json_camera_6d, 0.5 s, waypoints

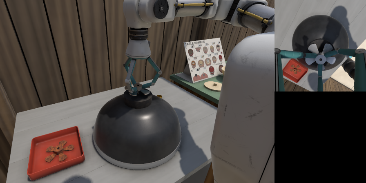R 2 6 595, -1 87 49, 58 40 -71, 26, tips 0 -17 166, 17 10 167, -18 10 167. Base. Camera 487, 1 -87 -49
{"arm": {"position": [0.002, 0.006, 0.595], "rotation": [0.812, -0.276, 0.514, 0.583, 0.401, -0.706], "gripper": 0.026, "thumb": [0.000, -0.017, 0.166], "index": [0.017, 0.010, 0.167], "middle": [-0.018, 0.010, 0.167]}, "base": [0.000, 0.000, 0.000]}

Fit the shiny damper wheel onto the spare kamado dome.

{"arm": {"position": [0.002, 0.025, 0.606], "rotation": [0.810, -0.277, 0.516, 0.586, 0.402, -0.704], "gripper": 0.011, "thumb": [0.000, -0.015, 0.165], "index": [0.013, 0.008, 0.165], "middle": [-0.014, 0.008, 0.165]}, "base": [0.000, 0.000, 0.000]}
